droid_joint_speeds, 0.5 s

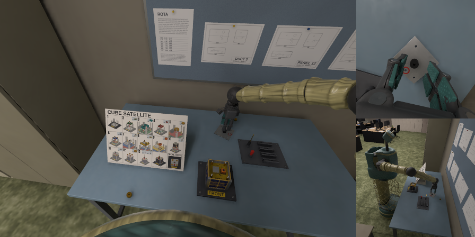R joints 103 18 49 79 113 58 -53, 859 -66 64, -1 0 -100, 98 20 -1, 48. Torso joints 715. Base. Camera 130 24 749, 70 22 -68, 30 -95 0

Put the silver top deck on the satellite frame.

[-0.05, 0.00, -0.01, -0.01, -0.02, -0.03, -0.02, 0.70, 0.000, 0.000, 0.000, 0.000]
